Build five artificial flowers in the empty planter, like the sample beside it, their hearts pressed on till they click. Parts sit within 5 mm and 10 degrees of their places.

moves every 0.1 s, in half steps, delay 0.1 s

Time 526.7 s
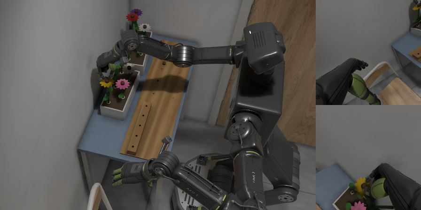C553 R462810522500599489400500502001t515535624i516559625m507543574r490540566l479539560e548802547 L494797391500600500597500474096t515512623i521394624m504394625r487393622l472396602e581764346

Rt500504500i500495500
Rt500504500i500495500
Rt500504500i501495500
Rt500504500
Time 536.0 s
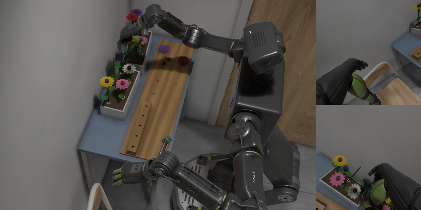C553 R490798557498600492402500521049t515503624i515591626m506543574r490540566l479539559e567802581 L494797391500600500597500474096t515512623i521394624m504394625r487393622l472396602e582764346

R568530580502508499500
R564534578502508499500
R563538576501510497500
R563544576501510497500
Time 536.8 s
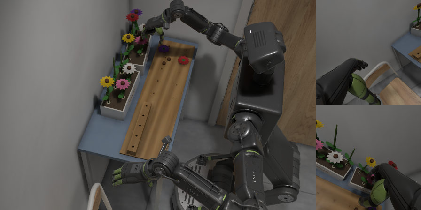C553 R516816590499600496406501534049t515503624i515591626m506543574r490540566l479539559e602813597 L494797391500600500597500474096t515512623i521394624m504394625r487393622l472396602e581764346

R552558574502510499500
R548562571502510499500
R545566571502508499500
R541570569502508499500
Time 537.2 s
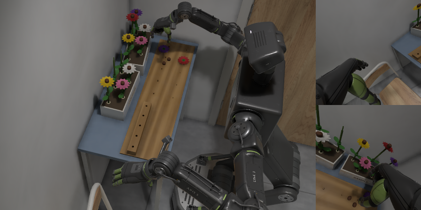C553 R526827604499600497408501539049t515503624i515591626m506543574r490540566l479539559e616814599 L495797391500600500597500474096t515512623i521394624m504394625r487393622l472396602e581764346

R536574567503510501500
R526576564504510500500
R519576559503508498500
R510568548502506499500
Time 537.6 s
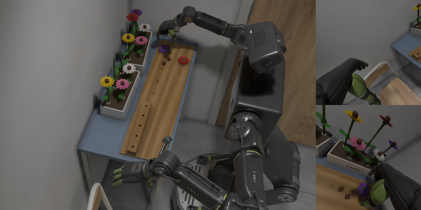C553 R533843619499600498411500545049t515503624i515591626m506543574r490540566l479539559e627816598 L495797391500600500597500474096t515512623i521394624m504394625r487393622l472396602e581764346

R502560537502506499500
R497548525
R495536518503504501500
R493524512
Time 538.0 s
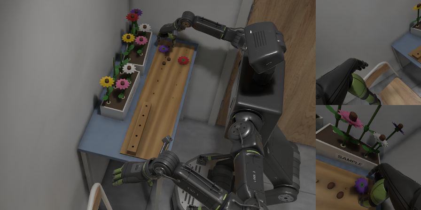C553 R534856628501600499413501549049t515503624i515591626m506543574r490540566l479539559e627820595 L495797391500600500597500474096t515512623i521394624m504394625r487393622l472396602e581764346

R495514508
R499508506
R499506503500502500500
hold
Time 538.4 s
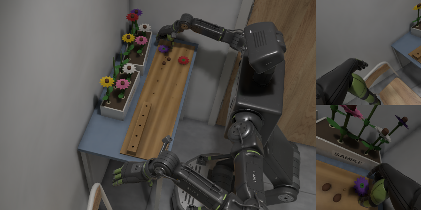C553 R533860630500600500413500550049t515503624i515591626m506543574r490540566l479539559e626821594 L495797391500600500597500474096t515512623i521394624m504394625r487393622l472396602e581764346

hold
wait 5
R499500498
hold
hold
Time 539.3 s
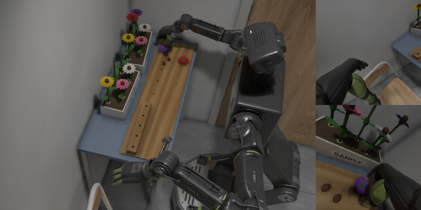C553 R533861630500600500414500551049t515503624i515591626m506543574r490540566l479539559e625822594 L495797391500600500597500474096t515512623i521394624m504394625r487393622l472396602e581764346

hold
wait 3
R500512500
R498524501
R500530500
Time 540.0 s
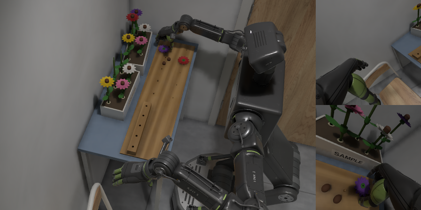C553 R532864630500600500414500551049t515503624i515591626m506543574r490540566l479539559e625823593 L495797391500600500597500474096t515512623i521394624m504394625r487393622l472396602e581764346

R500524500t500506500i500497500
R500518500
R500508500t500506500i500497500
Rt500505500i500497500
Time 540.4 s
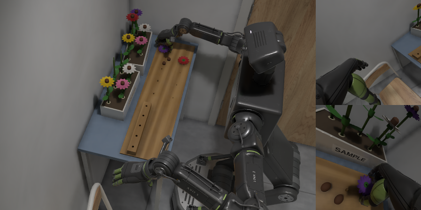C553 R532868630500600500414500551043t515508624i515588626m506543574r490540566l479539559e624824593 L495797391500600500597500474096t515512623i521394624m504394625r487393622l472396602e581764346

Rt500505500i500497500
Ri500497500
Rt500502500i500499500
Rt501506500i501494500m500500498r500501498l500500498
Rm500500497r500500497
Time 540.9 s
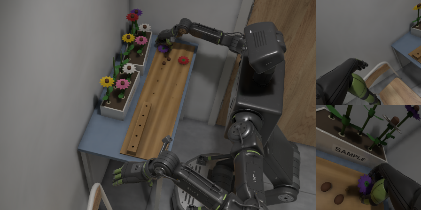C553 R532868630500600500414500551039t515511624i515587626m506543574r490540566l479539559e624824592 L495797391500600500597500474096t515512623i521394624m504394625r487393622l472396602e581764346

Rt501507500i501493500m500500497l500500497
Rt500507500i500493500m500500497r500500497
R502496499m500500497r500500497l500500498
R503478498m500500497l500501498
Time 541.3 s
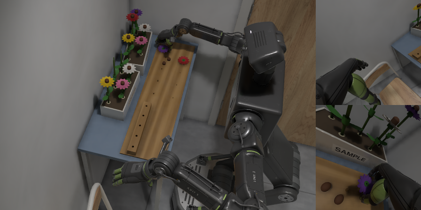C553 R532868630500600500414500551038t515512624i515586626m506543571r490540563l479539556e624824592 L495797391500600500597500474096t515512623i521394624m504394625r487393622l472396602e581764346

R506456494500498500500m500500497r500500497l500501498
R509430485500494500500
R512410474500490500500m500500497r499501498l500501498
R506400465500486500500
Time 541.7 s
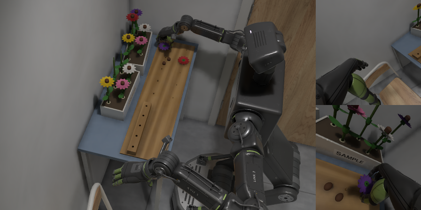C553 R533859628500600500413500549038t515512625i515586625m506543567r491540559l479540554e627821595 L495797391500600500597500474096t515512623i521394624m504394625r487393622l472396602e581764346

R497398462500484500500
R483398459500482500500m500501499r500501499
R472402456498482501500
R460408452497480499500
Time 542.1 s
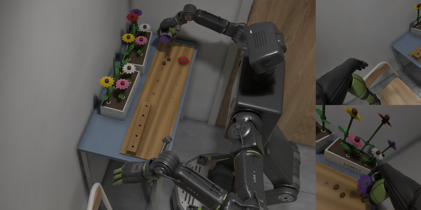C553 R533838620500600501408500539038t515512625i515586625m506544565r490541558l478541553e626813599 L495797391500600500597500474096t515512623i521394624m504394625r487393622l472396602e581764346

R450414451499480498500
R439422449500482500500
R431430447500482500500
R425440446498480501500
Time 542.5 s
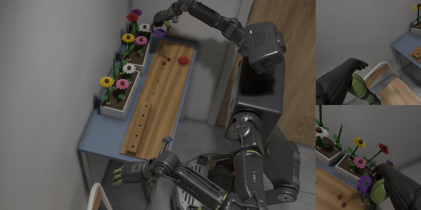C553 R522820609500600500403500526038t515512625i515586625m506544564r490542558l478541553e611809601 L495797391500600500597500474096t515512623i521394624m504394625r487393622l472396602e581764346

R420446445499480503500
R415456445501482502500
R412464444500482500500
R414476443500482500500
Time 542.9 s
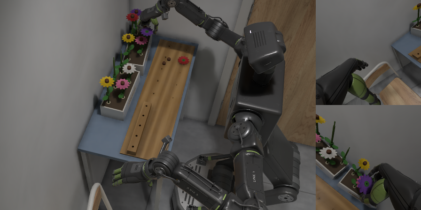C553 R505809598500600500401500512038t515512625i515586625m506544564r490542558l478541553e590804596 L494797391500600500597500474096t515512623i521394624m504394625r487393622l472396602e581764346

R414486443501482502500
R426496450499484503500
R439502456499486503500
R455506467501490502500
